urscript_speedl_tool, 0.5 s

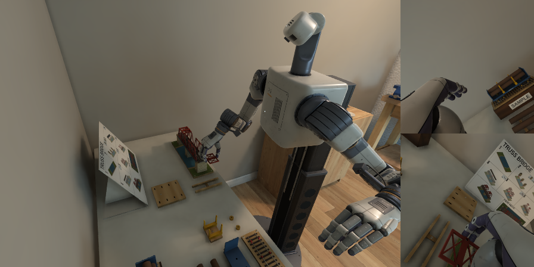R 56 642 852, 0 100 0, -91 0 -41, 50, tips 15 9 125, 24 75 126, 6 74 125, -10 41 57, -22 41 51. L 313 450 290, -53 82 -24, 74 58 34, 96, tips 15 12 123, 21 -106 124, 4 -106 125, -13 -107 122, -28 -104 102. Base. Camera 778, 0 51 86, 100 -1 0

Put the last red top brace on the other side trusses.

speedl(in_tool([-0.200, 0.031, -0.100, 0.00, 0.00, 0.02]), a=5) # right
rq_move(161) # right
set_thumb([0.000, 0.000, 0.000]) # right
set_index([0.000, 0.000, 0.000]) # right
set_middle([0.000, 0.000, 0.000]) # right
set_ring([-0.002, 0.003, -0.002]) # right
set_little([-0.001, 0.003, -0.003]) # right
speedl(in_tool([0.000, 0.000, 0.000, 0.00, 0.00, 0.00]), a=5) # left
rq_move(0) # left
set_thumb([0.000, 0.000, 0.000]) # left
set_index([0.000, 0.000, 0.000]) # left
set_middle([0.000, 0.000, 0.000]) # left
set_ring([0.000, 0.000, 0.000]) # left
set_little([0.000, 0.000, 0.000]) # left
set_base([0.000, 0.000, 0.000])
